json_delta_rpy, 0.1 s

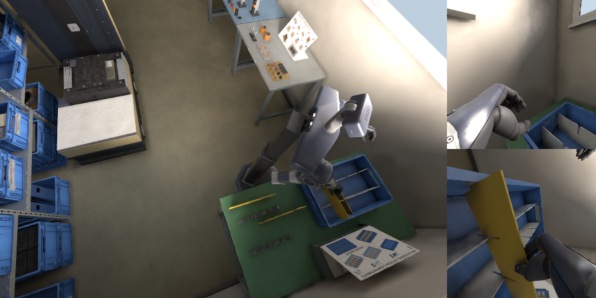R 402 -69 979, 48 -38 -79, 52 85 -9, 0, tips 14 38 125, 20 55 126, 4 53 125, -13 48 122, -28 50 110. L 469 365 1143, 59 -41 -69, -79 -44 -41, 25, tips 15 -27 124, 21 -67 125, 4 -67 125, -12 -67 122, -28 -70 109. Base. Camera -294 -703 2326, -11 38 -92, 89 45 8

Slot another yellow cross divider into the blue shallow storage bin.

{"right": {"position": {"x": 1.3, "y": -1.0, "z": -5.2}, "rotation": {"roll": 0.8, "pitch": 0.8, "yaw": 0.2}}}
